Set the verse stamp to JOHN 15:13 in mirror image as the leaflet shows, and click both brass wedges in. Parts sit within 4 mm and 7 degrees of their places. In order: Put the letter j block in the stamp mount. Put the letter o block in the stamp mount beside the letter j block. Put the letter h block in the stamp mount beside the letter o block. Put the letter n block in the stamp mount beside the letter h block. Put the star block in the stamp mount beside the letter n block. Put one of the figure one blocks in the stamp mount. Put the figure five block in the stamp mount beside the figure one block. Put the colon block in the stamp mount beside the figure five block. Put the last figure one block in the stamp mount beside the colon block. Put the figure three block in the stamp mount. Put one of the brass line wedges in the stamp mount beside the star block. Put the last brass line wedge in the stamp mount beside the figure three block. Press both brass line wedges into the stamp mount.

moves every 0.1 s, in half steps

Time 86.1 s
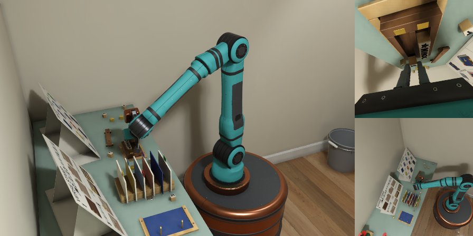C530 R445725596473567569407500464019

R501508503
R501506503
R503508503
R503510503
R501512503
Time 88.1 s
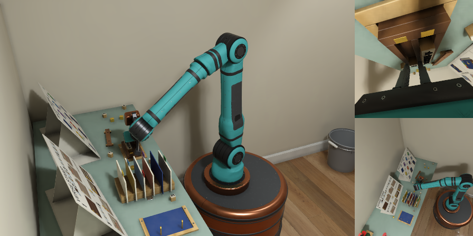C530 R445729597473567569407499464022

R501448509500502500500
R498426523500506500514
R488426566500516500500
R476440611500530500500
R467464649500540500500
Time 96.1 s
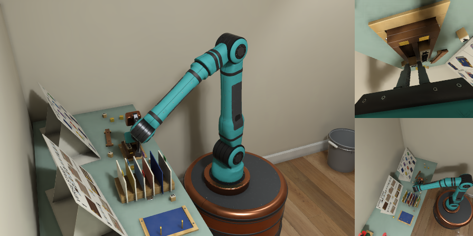C530 R447726592472565570407499464019

R503508503
R503510503
R500512504
R500510504
hold
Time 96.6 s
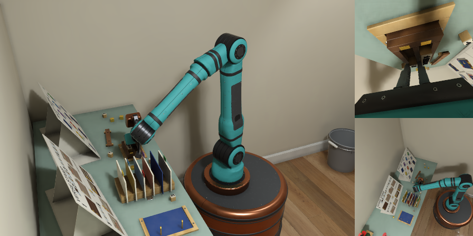C530 R447728592472565570407499464019

R501502503
hold
hold
R501500503500500500510
R503500503500500500503
hold
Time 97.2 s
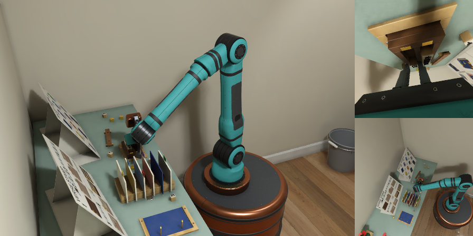C530 R447729593472565570407499463022

hold
hold
hold
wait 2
R502488501
R502474501
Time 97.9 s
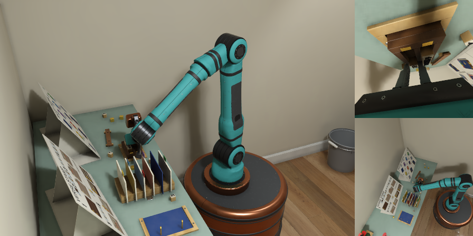C530 R447729593472565570407499464022

R502446501500496500500
R503422497498486499512
R509408488499462497500
R517404479498438499500
R523418469500418500500
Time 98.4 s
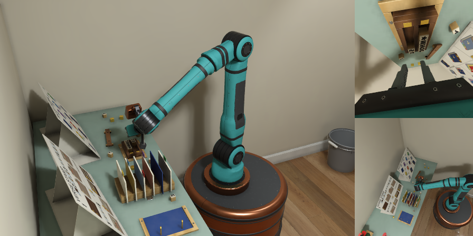C530 R448715591462566565414500449034

R528434461500408500500
R533454452500404500500
R536466446499402499500
R540478441499402498500
R542486438497402499500
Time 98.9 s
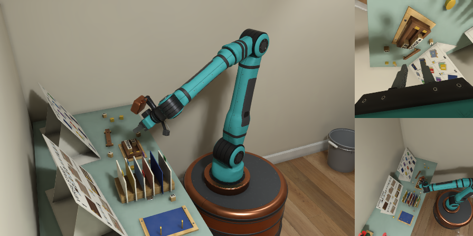C530 R454705582432567529462501408034

R543496437497402499500
R543504437498404499500
R539510445498412498500
R534512452498424500500
R527514461498434500500
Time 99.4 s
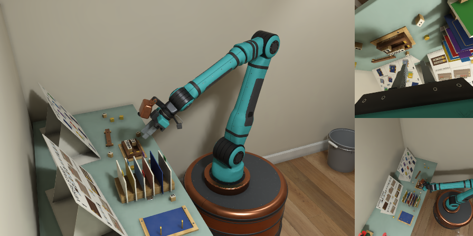C530 R462706570429568484523501403034

R522514466498442500500
R518518472498448499500
R516520477498452499500
R515522479500454500500
R514524480500452500500
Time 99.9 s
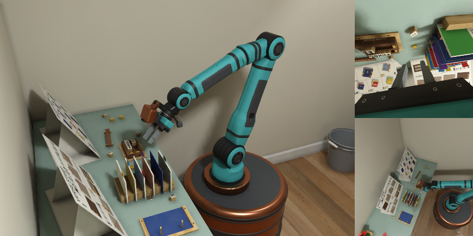C530 R466710564440569459557500418034

R512530482500452500500
R511540483500450500500
R510560482500448500500
R510580485500448500500
R508586488498460501500
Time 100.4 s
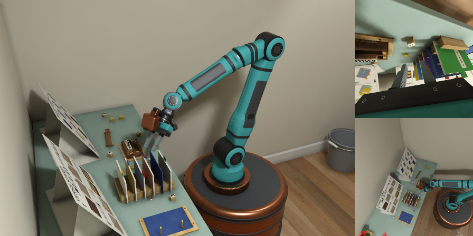C530 R468720561458569442581500442034

R505580494
R503560498
R504540502500496500500
hold
R501508502
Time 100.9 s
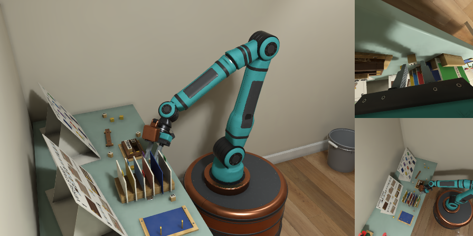C530 R468732560464569437587500451034

hold
hold
hold
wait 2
R503498501500500500466
hold
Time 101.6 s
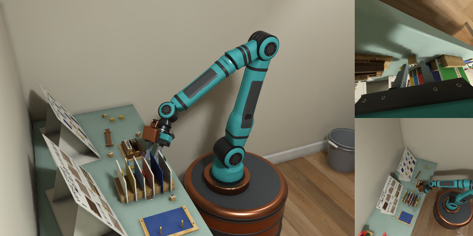C530 R468733560464569437587500451022

hold
hold
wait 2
R500484500
R499468503500498500500
R493440511500486500500
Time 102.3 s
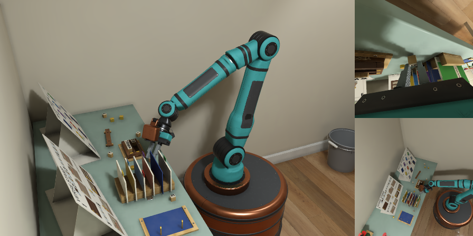C530 R468730560465569437587500451019

R483422523500468500500
R467422543500448500500
R451434564500432500500
R438452581500420500500
R432464593499414498500
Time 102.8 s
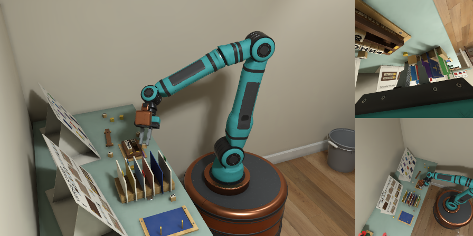C530 R460717570491569428599501489019

R432484596500414498500
R435504590500416498500
R454526567500436498500
R473542540500460498500
R491544516
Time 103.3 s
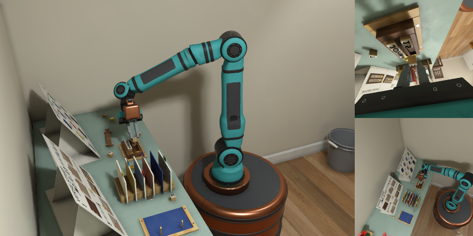C530 R450720584524569432594500534019

R499534504500492500500
R502520501
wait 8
R503498499
hold
hold
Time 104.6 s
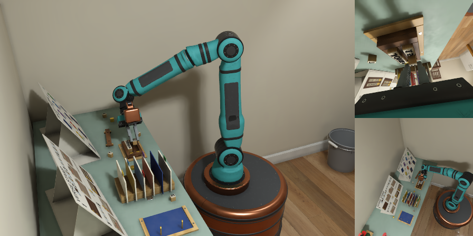C530 R450724585526569432593500536019

R499502502
R499506504
R499510504
R501510503
R504508501
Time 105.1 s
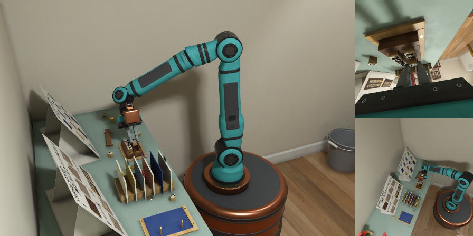C530 R449726585526569432593500536019

R504506501
R504508501
R501510503
R501512503
R501510503
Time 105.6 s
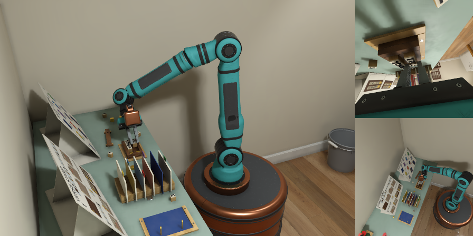C530 R449728586526569432593500536019

R501506503
hold
hold
hold
R502498501500500500510
R502498501500500500503
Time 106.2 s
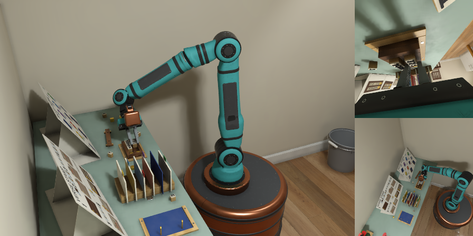C530 R449729586526569432593500536022

hold
hold
hold
hold
hold
R503488499
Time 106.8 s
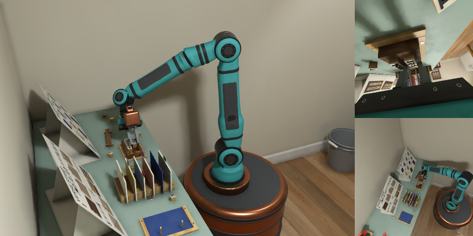C530 R449729586526569432593500536022

R503474499
R504446501500506500500
R503424503500516500512
R502410511500542500500
R502410520500566500500
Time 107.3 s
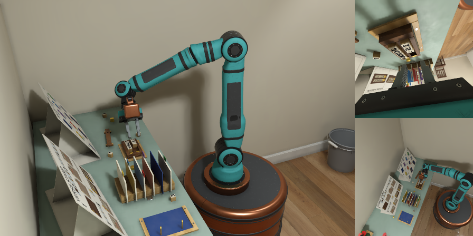C530 R449717587518569430597500524034

R502422528499586502500
R502438535500594502500
R499454540500596502500
R499466546500596500500
R498474551500598502500
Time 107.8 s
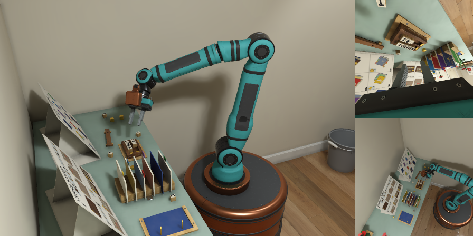C530 R449706594473569433592499462034

R500482555501598502500
R500488558501596502500
R501494558501594502500
R499498552500586503500
R501504545500576503500
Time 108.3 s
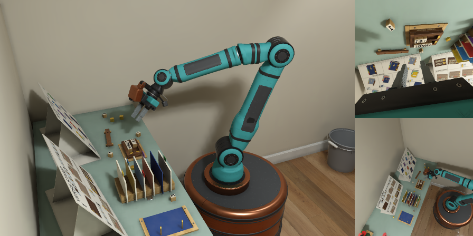C530 R449705605439570463551499414034

R499504540501566503500
R500508534501558503500
R498508530501554503500
R500510527501550503500
R500512527500550500500
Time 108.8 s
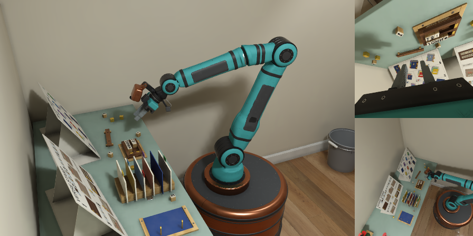C530 R448707612429569490514500401034

R500516524500550500500
R499518524500552500500
R499522524500556502500
R499526524500562502500
R499534524500568502500
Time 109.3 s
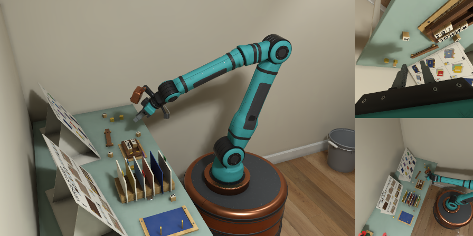C530 R448712616430569517476500403034

R498554523500574502500
R499578523500578500500
R499592518502566499500
R500592512502544499500
R503572505
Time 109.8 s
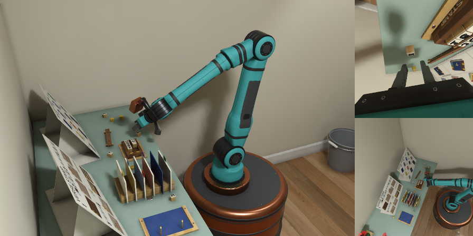C530 R447727620443569545438500422034

R505550504
R504528502
hold
hold
hold
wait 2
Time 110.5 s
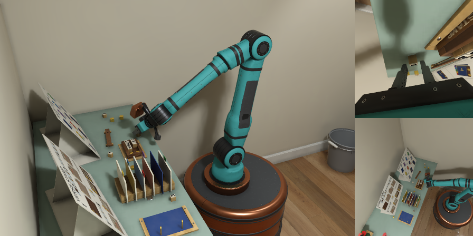C530 R448732620444569546437500423034

hold
R500498497
R502498496500500500466
hold
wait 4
R500482500
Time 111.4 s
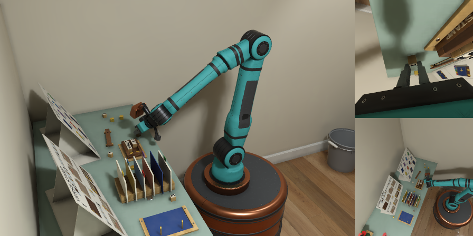C530 R448732619444569546437500423019

R502462499500498500500
R502426496500482500500
R504398492500464500500
R503392488498442501500
R505406482498430501500
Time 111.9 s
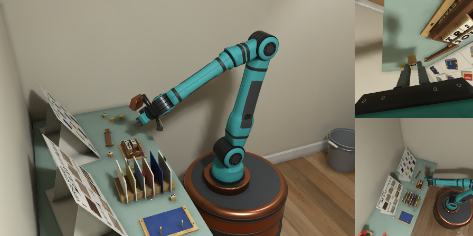C530 R448719618438570537449501414019

R503426477499426503500
R502442477499430503500
R502454476499436503500
R503462477499442502500
R503468475500446502500
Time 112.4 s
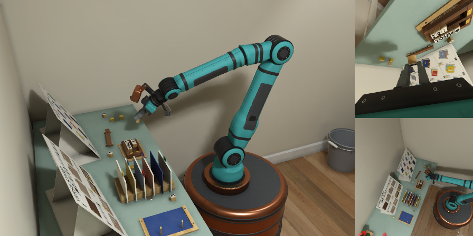C530 R449708614428570504494500400019

R502472474500448502500
R502476472500448502500
R504480470500446502500
R503482466500444502500
R504482464500440500500
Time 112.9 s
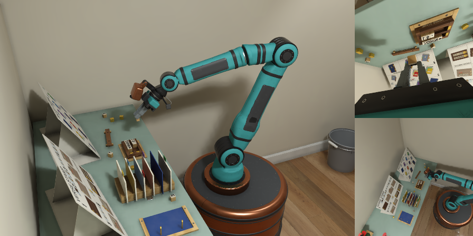C530 R449704608431569479530500405019

R503484457500434500500
R504486448500422500500
R506490440497412501500
R505496434497404501500
R506502434497400500500
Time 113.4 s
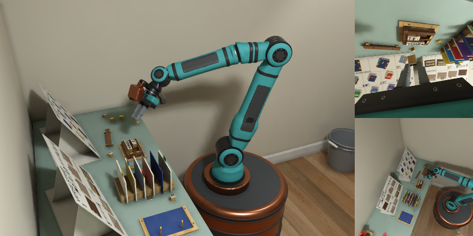C530 R450702598451569447574501433019

R506510435499400499500
R507522439499398498500
R508530445499398498500
R508546451499398498500
R508566458500400498500
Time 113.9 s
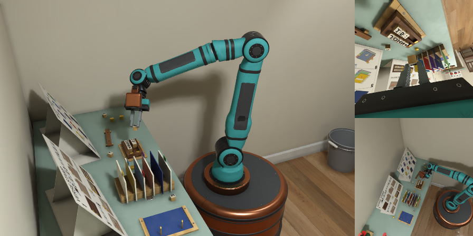C530 R450706586496569428600501495019

R506584468500414496500
R506588478500440496500
R504576489500466498500
R505556497
R504534499
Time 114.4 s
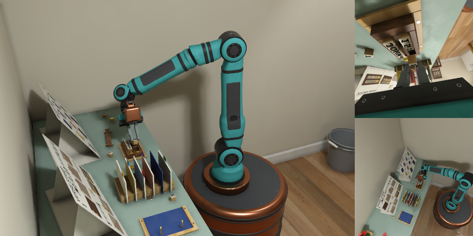C530 R451721581525569432594500535019

hold
R503506499
hold
hold
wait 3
R501502503
